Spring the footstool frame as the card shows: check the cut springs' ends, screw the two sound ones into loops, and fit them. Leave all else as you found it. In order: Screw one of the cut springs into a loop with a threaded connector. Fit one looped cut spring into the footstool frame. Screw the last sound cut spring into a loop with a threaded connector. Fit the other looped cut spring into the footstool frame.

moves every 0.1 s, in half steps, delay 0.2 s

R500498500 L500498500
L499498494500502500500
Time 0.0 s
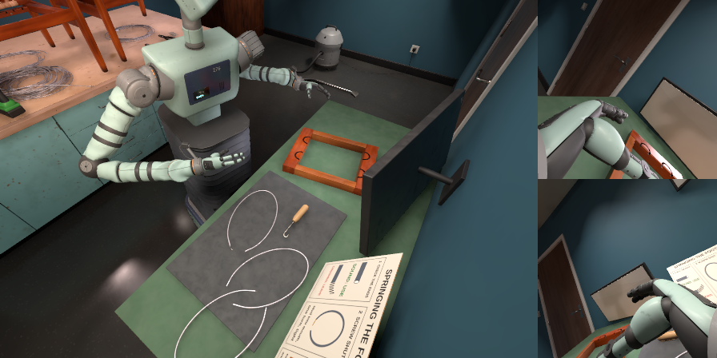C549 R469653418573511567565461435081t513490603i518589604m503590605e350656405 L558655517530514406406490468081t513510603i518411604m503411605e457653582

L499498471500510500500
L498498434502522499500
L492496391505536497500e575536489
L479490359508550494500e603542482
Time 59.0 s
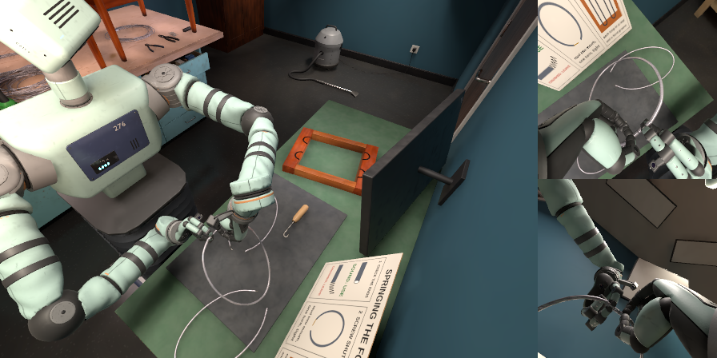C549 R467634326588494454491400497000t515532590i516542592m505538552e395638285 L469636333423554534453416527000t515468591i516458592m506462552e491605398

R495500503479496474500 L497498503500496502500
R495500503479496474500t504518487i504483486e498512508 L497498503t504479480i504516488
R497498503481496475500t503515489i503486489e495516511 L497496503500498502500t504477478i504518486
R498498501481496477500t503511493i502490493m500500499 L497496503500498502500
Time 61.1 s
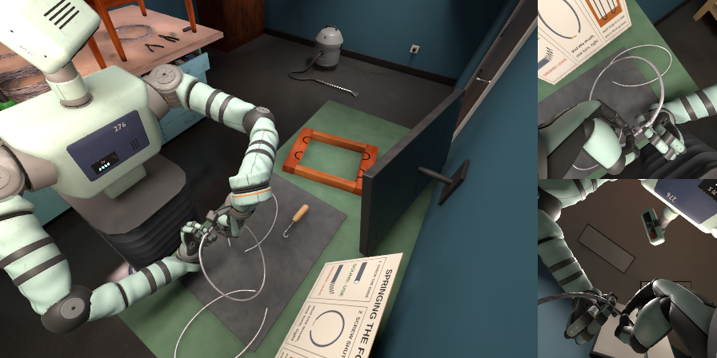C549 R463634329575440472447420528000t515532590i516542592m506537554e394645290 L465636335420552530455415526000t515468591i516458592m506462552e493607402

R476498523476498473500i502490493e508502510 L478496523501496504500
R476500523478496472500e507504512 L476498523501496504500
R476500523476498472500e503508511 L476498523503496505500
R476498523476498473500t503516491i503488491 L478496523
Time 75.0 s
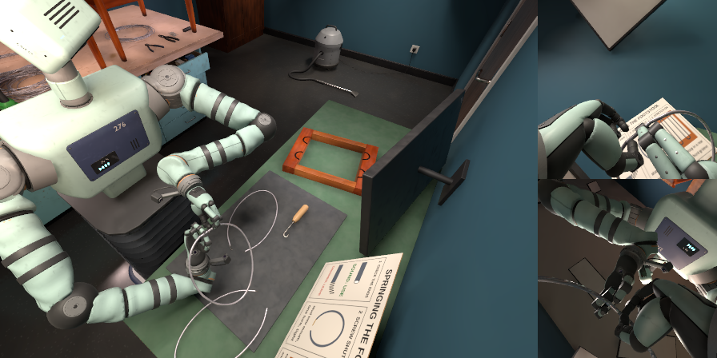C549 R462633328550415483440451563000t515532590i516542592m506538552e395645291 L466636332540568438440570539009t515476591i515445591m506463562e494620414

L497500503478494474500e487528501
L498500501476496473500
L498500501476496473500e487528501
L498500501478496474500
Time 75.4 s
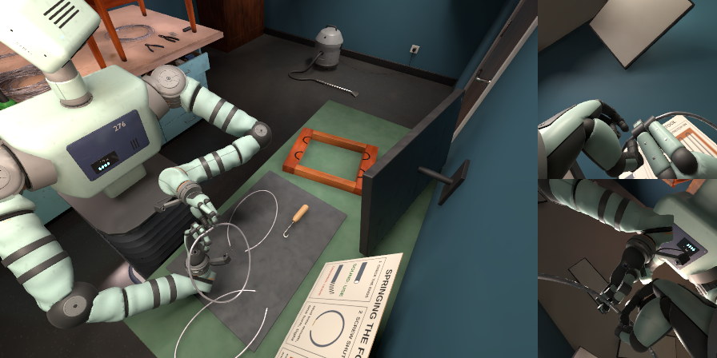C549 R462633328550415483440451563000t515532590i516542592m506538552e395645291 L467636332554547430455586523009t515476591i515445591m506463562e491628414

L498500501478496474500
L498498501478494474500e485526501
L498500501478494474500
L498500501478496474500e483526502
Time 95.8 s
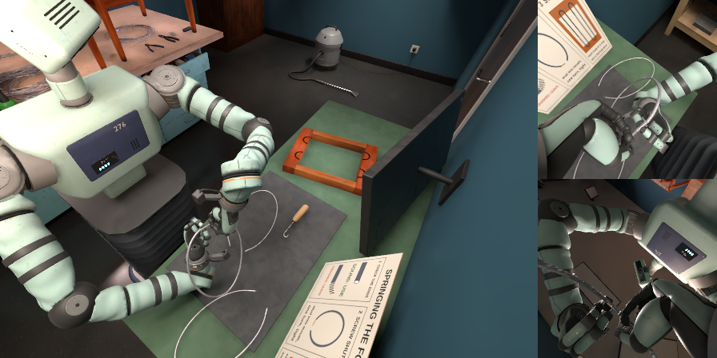C549 R460634332550415486439454564000t515532590i516542592m506536557e396645291 L463636337430562536461425553000t510461591i518468584m505463557e491617403

hold
hold
hold
hold
hold
hold
Lt505498498
hold
hold
hold
Lt505499499
hold
hold
hold
hold
hold
hold
hold
Lt505498498
hold
hold
hold
Lt505499499
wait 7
Lt505498498
hold
hold
hold
Lt505499499
hold
hold
hold
hold
Li500495504
hold
hold
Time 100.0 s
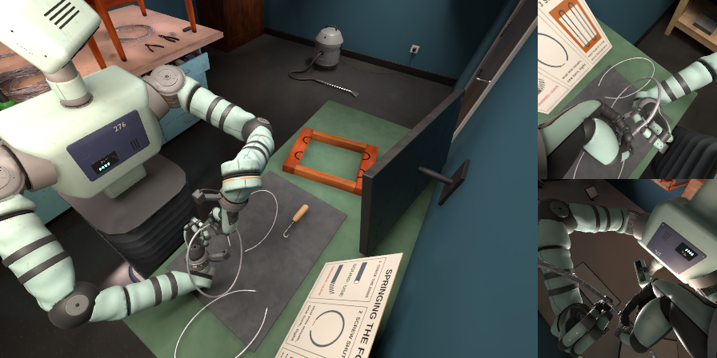C549 R460634332550415486439454564000t515532590i516542592m506536557e396645291 L463636337430562536461425553000t510461591i518468584m505463557e491617403

Lt505499499
Lt505500499
Lt504504501i501490506
Lt504505501m500500502
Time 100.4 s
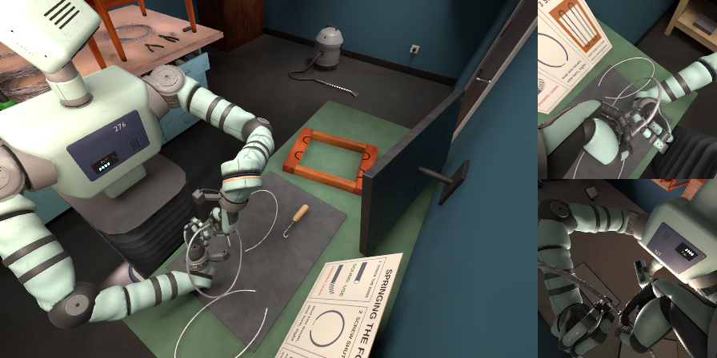C549 R460634332550415486439454564000t515532590i516542592m506536557e396645291 L463636337430562536461425553000t510459590i516467585m505463557e491617403

Lm500500503
Lt503505501m500500504
hold
Li500492505
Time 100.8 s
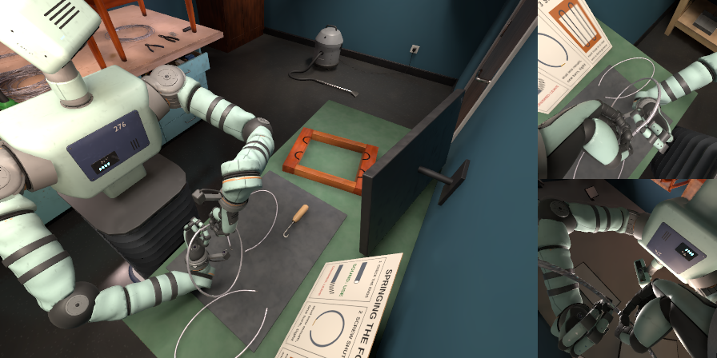C549 R460633332550415486439454564000t515532590i516542592m506536557e396645291 L463636337430562536461425553000t510460590i517464586m505463559e491617403

Lm500500501
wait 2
Li501492505
hold
L500496502
L504492499t503505502
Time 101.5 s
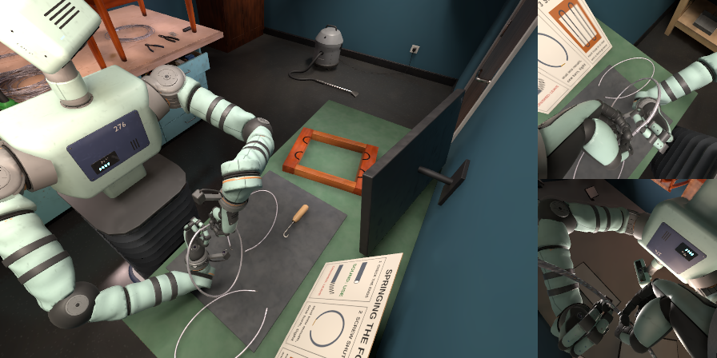C549 R460633332550415486439454564000t515532590i516542592m506536557e396645291 L463636337430562536461425553000t510460589i517464586m505463562e491617403

L507490496t503506502i502492505
L509488496t501510502i501489505
R500496500503500503500 L509488496499498496500t501515503i501484505
R505492495514502512500 L508488494491496486500t501515501i501483504
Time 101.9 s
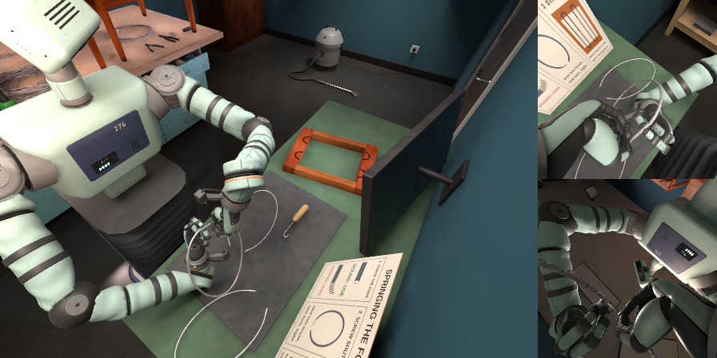C549 R460633332550415486439454564000t515532590i516542592m506536557e396645291 L465635336430562536461425553000t509461590i518462586m505463562e491616403

R508490492522502520500 L508486494485494478500t502510500i499490501
R508490492523502522500 L508486494483492475500t503504499
R509490490523502522500 L508488494483494475500i498499500e498510501
R511492490523502522500 L508488494485494476500e496512499
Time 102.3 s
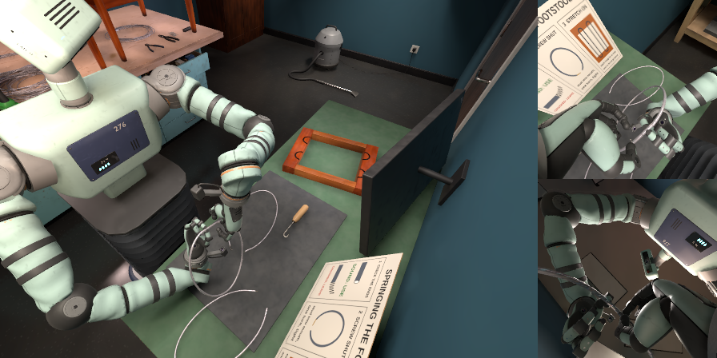C549 R462633330559423476445440558000t515532590i516542592m506536557e394645291 L468633334437572529450434557010t511477591i518445591m505463562e492615403

R511492490523500522500 L508490494485494476500
R509490490523500522500 L508490494483494475500t501499500i499501501
R509490490523502522500 L506488493485494476500
R511490490523500522500e496496493 L506490493486494474500i498501501
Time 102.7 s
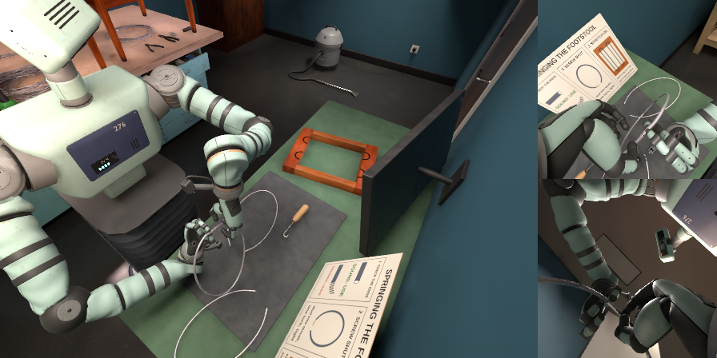C549 R466632327571440463458422546000t515532590i516542592m506536557e392646290 L470632332451586516436452561010t513477591i517444591m505463562e491617404

R511490488523500522500 L506490493486494474500
R511490488523500522500 L506490493485496476500i499501500e493518496
R511490488523500524500 L506490493485496476500e491522496
R511490488523500524500 L506492493486496474500
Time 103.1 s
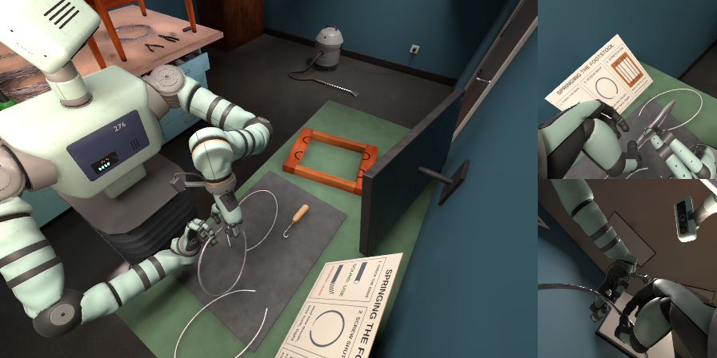C549 R469631324579461453473409530000t515532590i516542592m506536557e390646288 L473630330469595504426473562009t514476591i515445592m505463562e491618404

R511490490523500524500 L506492493486496474500
R511490490523500524500 L506492493486496474500
R511490488523498522500 L506492493486496474500
R511490488521498522500e498490489 L506492493486496474500
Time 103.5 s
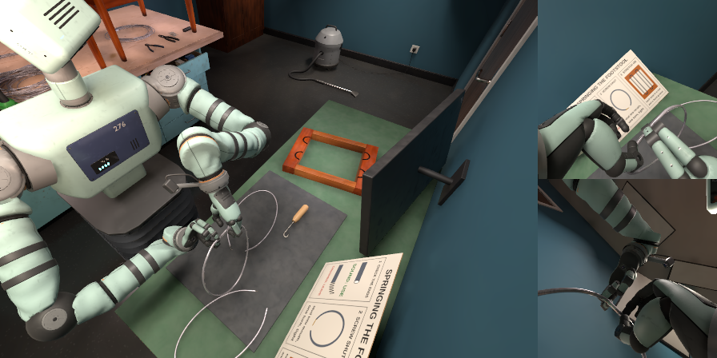C549 R472630321585489448494401510000t515532590i516542592m506536557e388645286 L476629327491599491421498561008t514476591i515446592m505463562e490622403

R511490488521498524500e500488490 L506492493486496474500
R511490488523498524500e498492491 L506494493486496474500
R509490490520498521500 L503496495489498479500
Ri501496497m499500501 L501502496495500488500
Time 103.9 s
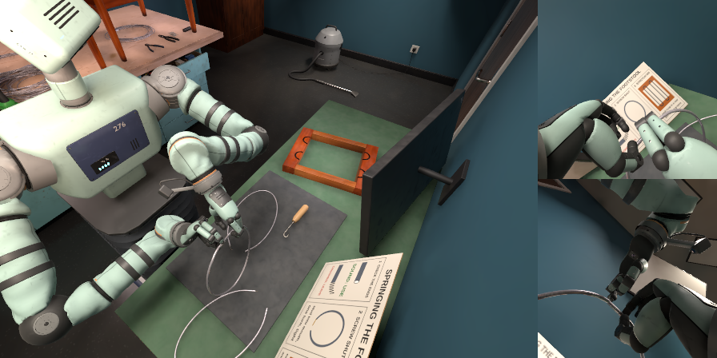C549 R475630318586511450510401495000t515532590i516542592m506536557e387644284 L478628325508598482421518558008t514476591i515446592m505463562e488625403

R500496500501500502500 L500506498
L500508500
Rt502505498i501495497 L500508500
L500506500
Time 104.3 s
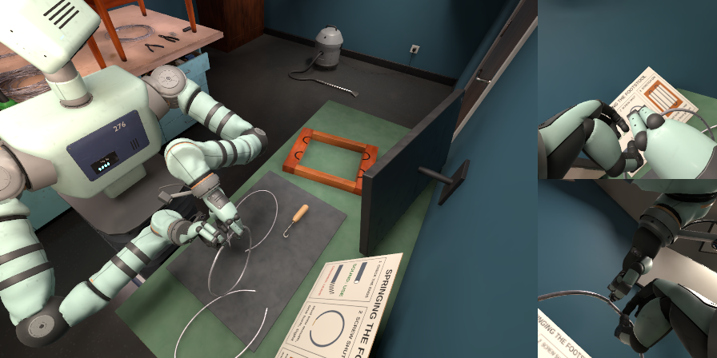C549 R476629317585520451517402489000t515532590i516543592m505536558e387643283 L479629324516596478422526557008t514476591i515446592m505463562e488627404

Rt502506497i501494496m500500499 L500504500
hold
Rt502508497i502493496m500501498
hold
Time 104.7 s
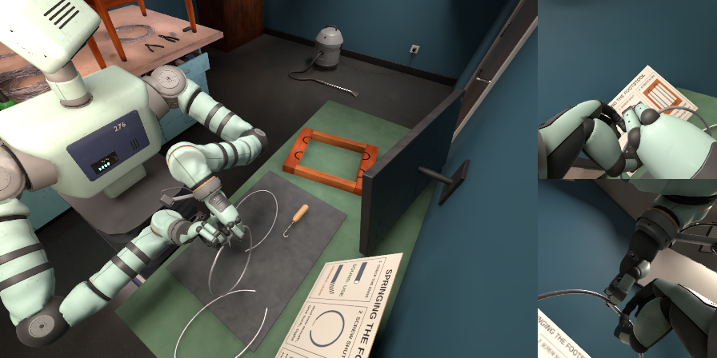C549 R476629317585520451517402489000t515532590i516542592m505536558e387643283 L480631323516596478422526557008t514476591i515446592m505463562e487628404

Rt502509496i502492495
Rt502509495i502491494m500500499
hold
Rt502510494i502490493m500500498
L500496502t500499500i500502500
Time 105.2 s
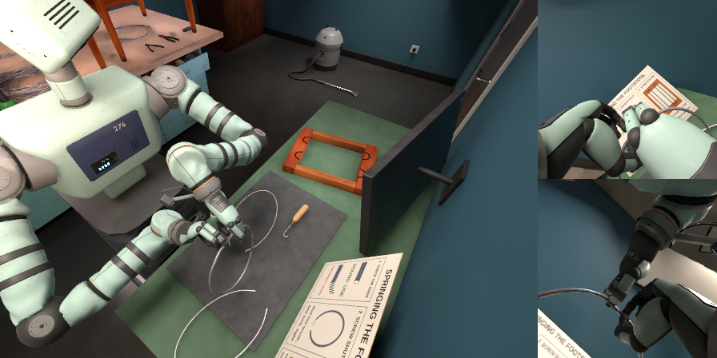C549 R476629317585520451517402489000t515532591i516542592m505537556e387643283 L479631323516596478422526557008t514476591i515446592m505463562e487628404

Rt502512494i502489492 L500496500t501496500i501506500
hold
L498496501t500496500i500506500
Rm500501499 Li501506500
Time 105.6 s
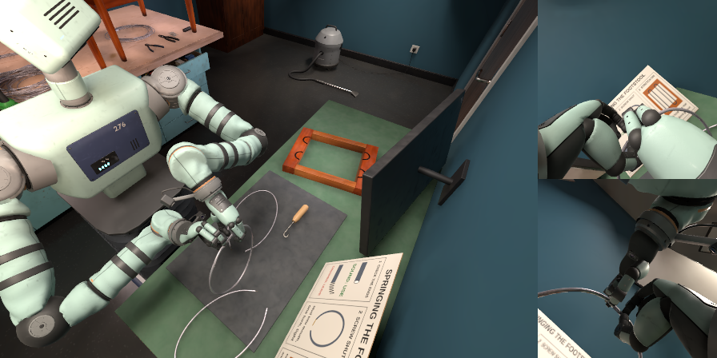C549 R476629317585520451517402489000t515532591i516542592m505537554e387643283 L480631323516596478422526557005t515474591i515449592m505463562e487628404

Li501506499
Lt500501499i500502499
Lt501494496i501506495m500500499
Lt502485491i503512490m500500497
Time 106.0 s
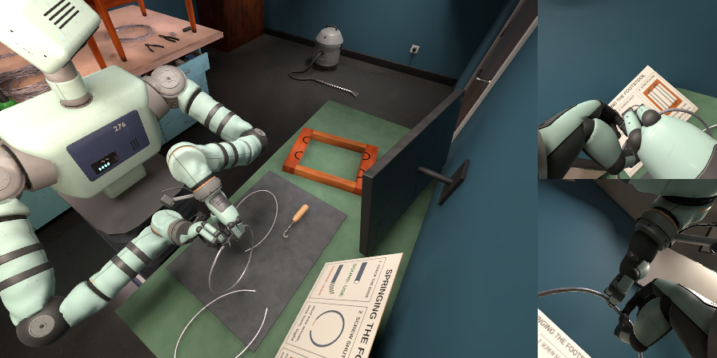C549 R476629317585520451517402489000t516532591i516542592m505538553e387643283 L480631323516596478422526557000t514471591i516456592m505463562e487628404

Lt504477485i505519484
Li504518486m500500497
Lt503478485i504519485m500500497
Lt504477483i505520483
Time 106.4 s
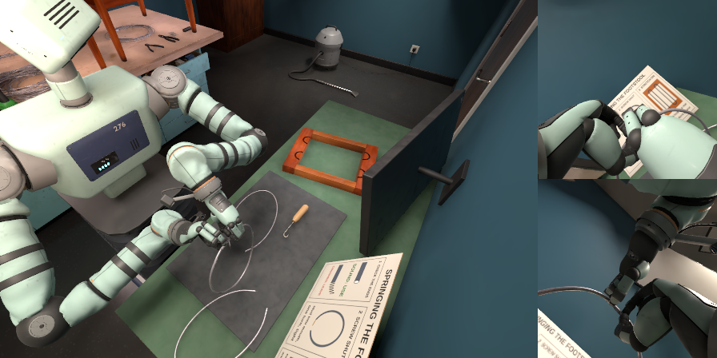C549 R476629317585520451517402489000t516532591i516542592m505538553e387643283 L480631323516596478422526557000t515470590i516457590m505463559e487628404

Lt504476482m500500497
Li505520482
hold
Lt504475481i505521481m500500498
hold
R498496501 L499498504
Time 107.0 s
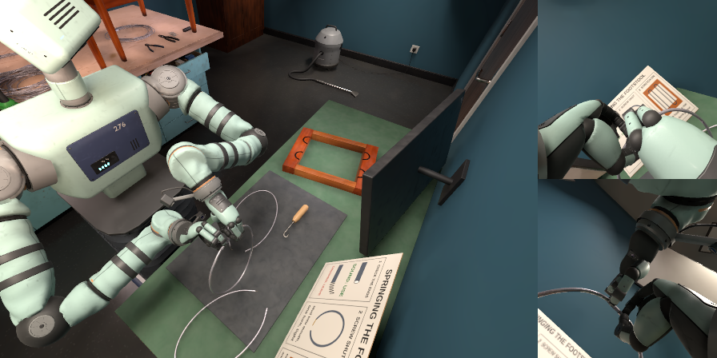C549 R476629317585520451517402489000t515532591i516542592m505538553e387643283 L480631323516596478422526557000t515470591i516458591m505463555e487628404

Rt503514491i503487489 Li505521480m500499498
Rt503516489i504485487
Rt503518487i504483485
Rt503520485i505481483
Rt504522484i506480481
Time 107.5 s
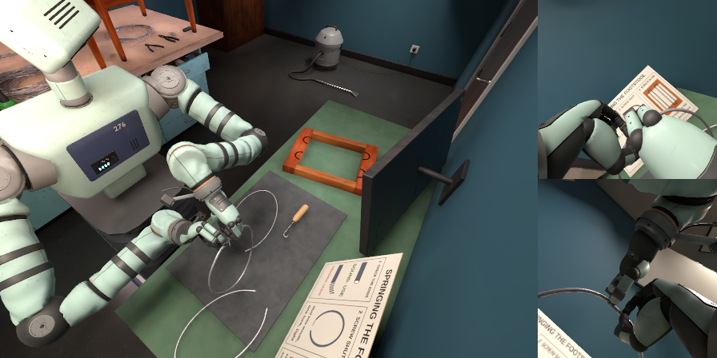C549 R476630317585520451517402489000t516532591i516542592m505538553e387643283 L480631323516596478422526557000t515469591i516458592m505462553e487628404

Rt504523483i506479480
R493498502496502493500 L497498503504500507500
R491498504492502484500 L495500505508502516500
R490500506488504481500 L495500505511504521500
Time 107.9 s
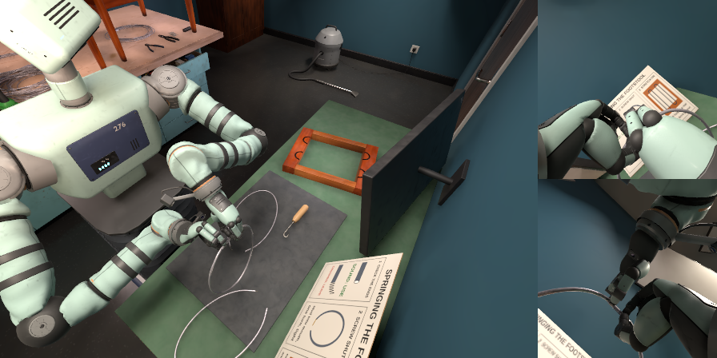C549 R476630317585520451517402489000t516533591i516542592m505538553e387643283 L480631323516596478422526557000t515469591i516458592m505462552e487628404

R492502506487504478500 L495502505513504524500
R492500506487504478500 L495502505513504524500
R490500506486504480500 L495500505513504524500e499492494
R490500506486504480500 L495500505515504522500
